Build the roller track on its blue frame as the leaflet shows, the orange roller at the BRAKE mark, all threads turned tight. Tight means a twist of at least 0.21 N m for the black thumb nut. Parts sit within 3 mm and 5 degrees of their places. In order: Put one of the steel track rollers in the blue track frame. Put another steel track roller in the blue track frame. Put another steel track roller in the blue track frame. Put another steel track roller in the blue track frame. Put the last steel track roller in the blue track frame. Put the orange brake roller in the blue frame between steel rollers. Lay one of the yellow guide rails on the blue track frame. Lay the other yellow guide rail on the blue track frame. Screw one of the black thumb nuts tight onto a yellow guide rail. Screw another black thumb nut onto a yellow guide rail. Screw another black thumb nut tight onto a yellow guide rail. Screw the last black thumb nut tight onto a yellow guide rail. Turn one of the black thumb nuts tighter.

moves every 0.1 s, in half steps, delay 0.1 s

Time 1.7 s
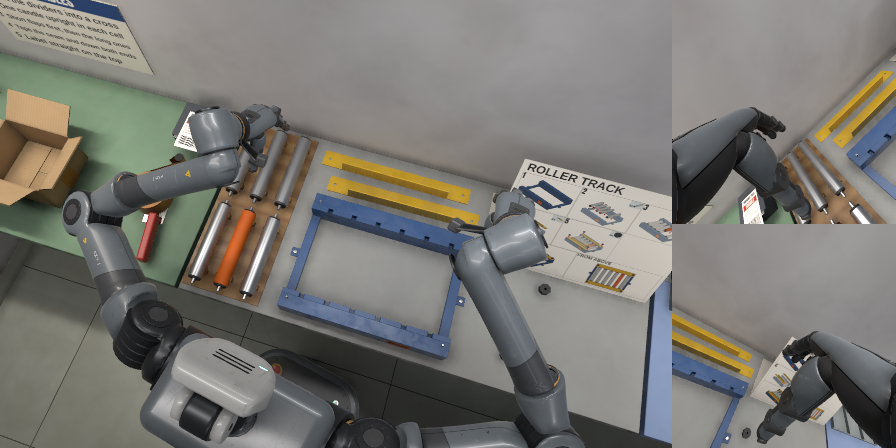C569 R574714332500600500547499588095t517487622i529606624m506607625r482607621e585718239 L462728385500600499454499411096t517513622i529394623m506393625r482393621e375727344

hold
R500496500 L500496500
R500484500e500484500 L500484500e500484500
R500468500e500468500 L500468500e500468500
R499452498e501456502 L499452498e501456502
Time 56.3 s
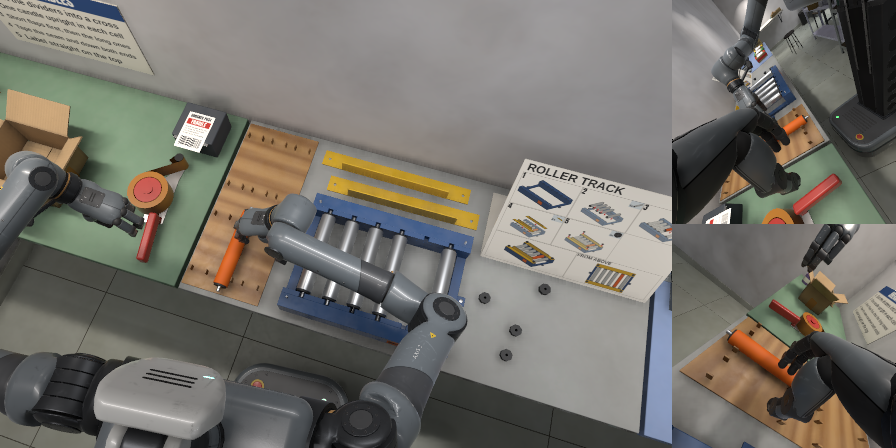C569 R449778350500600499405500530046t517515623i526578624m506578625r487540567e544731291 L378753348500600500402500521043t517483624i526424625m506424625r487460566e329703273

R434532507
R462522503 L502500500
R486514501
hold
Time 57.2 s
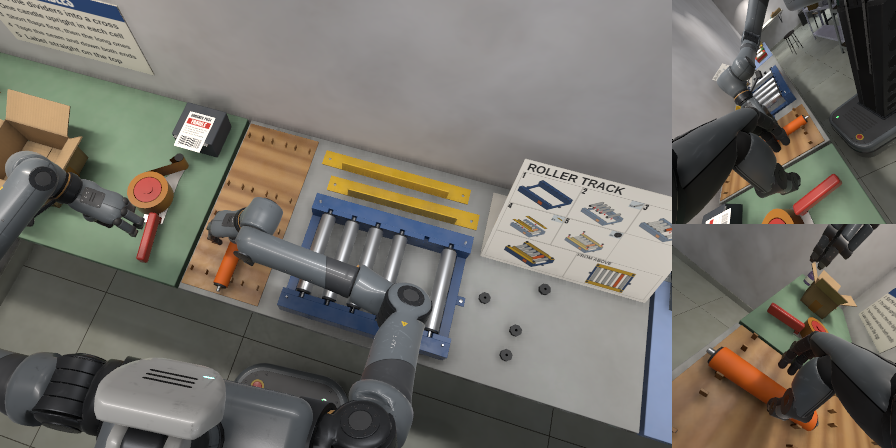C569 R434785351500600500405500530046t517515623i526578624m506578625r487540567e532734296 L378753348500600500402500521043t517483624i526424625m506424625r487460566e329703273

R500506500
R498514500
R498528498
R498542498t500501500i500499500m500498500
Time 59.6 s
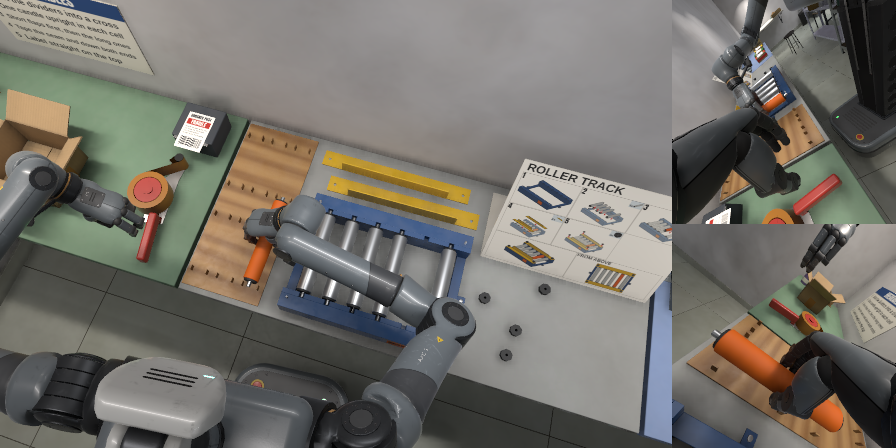C569 R460777349500600500405500530031t517523623i526570625m506570625r487542557e550731288 L378753348500600500402500521043t517483624i526424625m506424625r487460566e329703273

R616498488t502521494i499489497m500490496
R613500486
R613500482500500498500t502522494m500489496
R612498478t502524493i499488497m500489496
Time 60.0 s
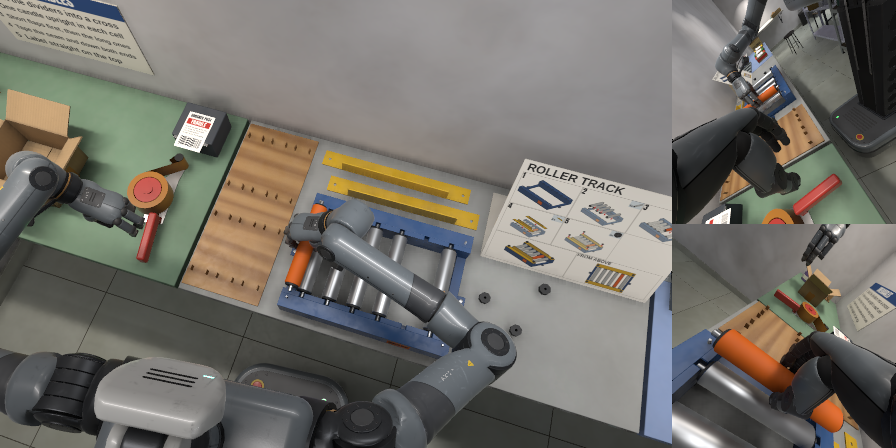C569 R484777346500600500405500530030t517523623i526570625m506570624r486542556e565725275 L378753348500600500402500521043t517483624i526424625m506424625r487460566e329703273

R611498474t502525493m500488496
R610498470
R610498467
R609498465
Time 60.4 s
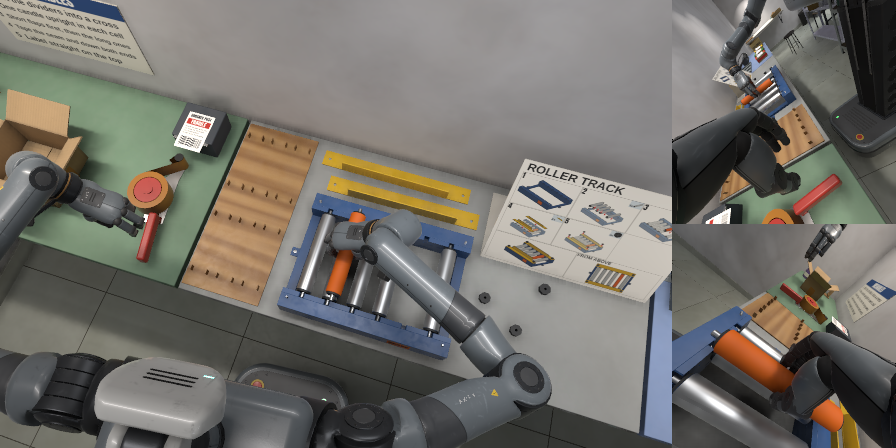C569 R508777340500600501405500530030t517523623i526570625m506570624r486542556e575717261 L378753348500600500402500521043t517483624i526424625m506424625r487460566e329703273

R611498464
R609500465t502523493m500489496e518450448
R607502465
R594512470
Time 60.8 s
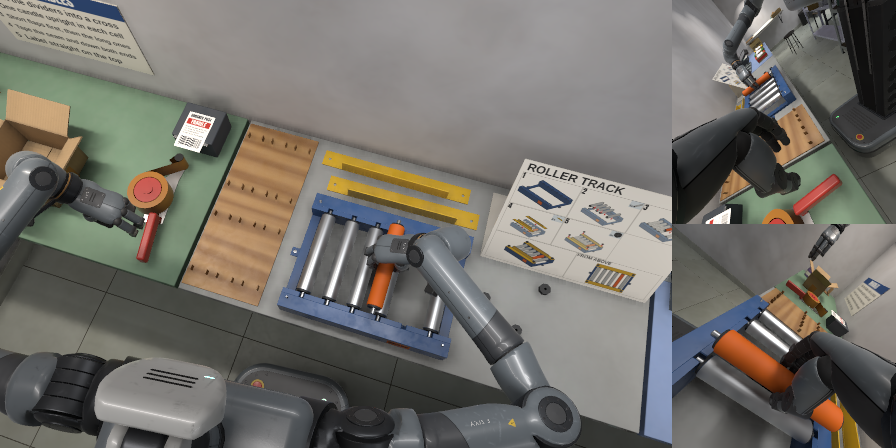C569 R532778332500600501404500529030t517523623i526570625m506570624r486542556e580707247 L378753348500600500402500521043t517483624i526424625m506424625r487460566e329703273

R580524472
R555524481
R534520487
R515510495
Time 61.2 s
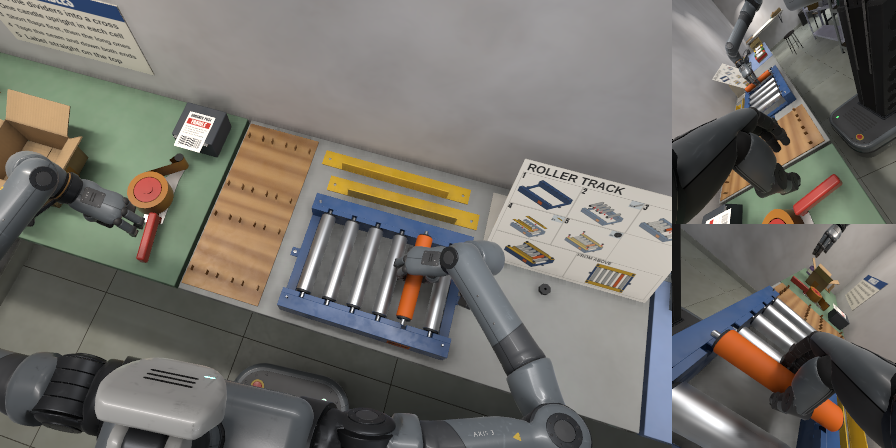C569 R547782327500600500404500529030t516523623i526570625m506570624r486542556e581704241 L378753348500600500402500521043t517483624i526424625m506424625r487460566e329703273

R504502497500500498500 L498500498
hold
hold
R500496500
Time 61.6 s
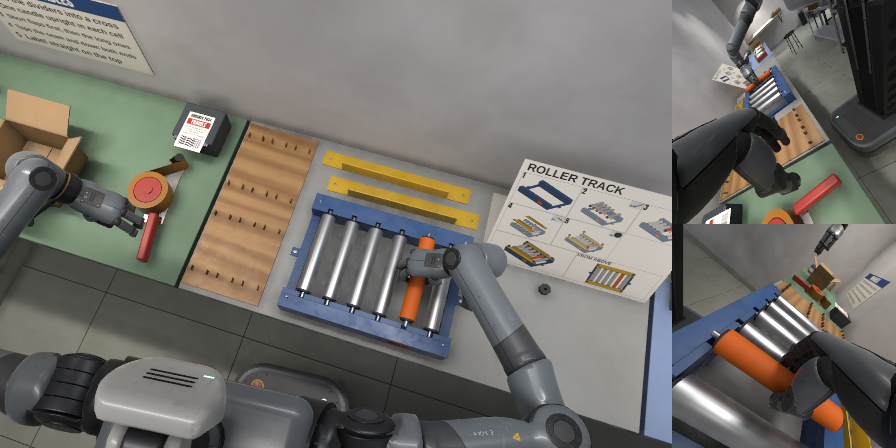C569 R548783326501600500404501529030t516523623i526570625m506570624r486542556e581704240 L378753348500600500402500521043t517483624i526424625m506424625r487460566e329703273

R502496500
R502498500 L500500500
R500506498
R498512498
R496518499t503524494
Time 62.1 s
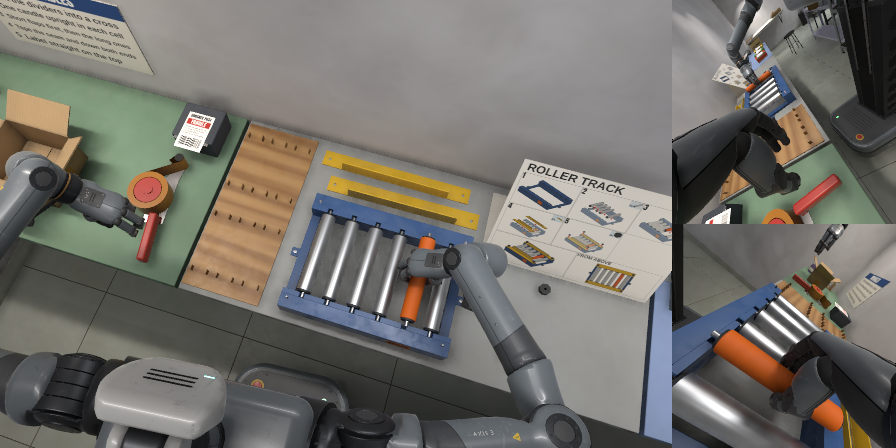C569 R548784326501600500404501529030t516523623i526570625m506570624r486542556e581704240 L378753348500600500402500521043t517483624i526424625m506424625r487460566e329703273

R498522498
R498524498
R500524500t502515497i499493499m500493498
R500518500t500502500i500499500m500499500
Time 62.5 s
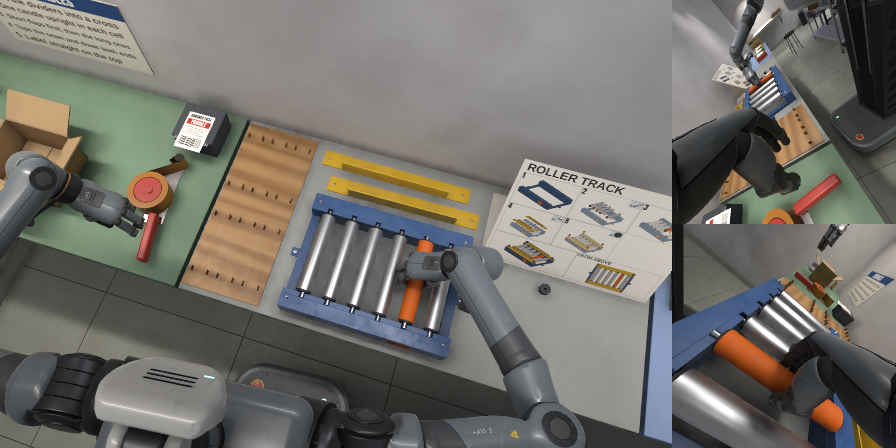C569 R548789326501600500404501529030t517523623i526570625m506570624r486542556e581707241 L378753348500600500402500521043t517483624i526424625m506424625r487460566e329703273

R500510498t500499500i500501500m500501500
R500504498t500499500i500501500m500501500
Rt500498500i500502500m500502500
Rt500498500i500502500m500503500
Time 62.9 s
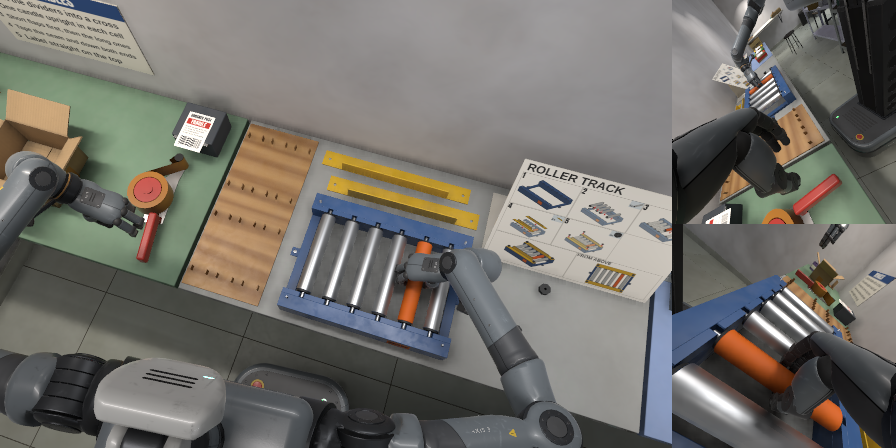C569 R548792326501600501404500530034t516521624i526572625m506571625r486542556e580709241 L378753348500600500402500521043t517483624i526424625m506424625r487460566e329703273

Rt500495499i500504499m500506499r500499503
Rt500496499m500507499r500498506
Rt500498500i500502500m500507499r500498507
Rm500507500r500499506
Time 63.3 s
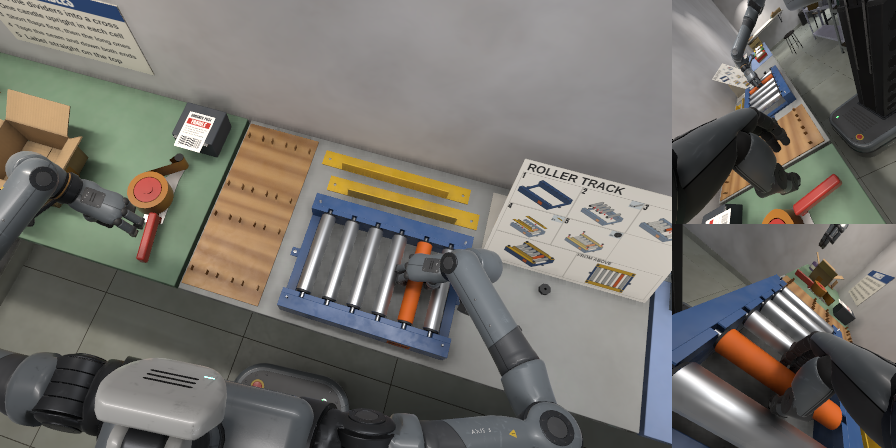C569 R548792326500600501405500530040t516518623i526576624m506573624r487541559e580709241 L378753348500600500402500521043t517483624i526424625m506424625r487460566e329703273

Rm500507500r500500504 L498500500
Rr500500503
Rm500507501
Rt501498500m500508501
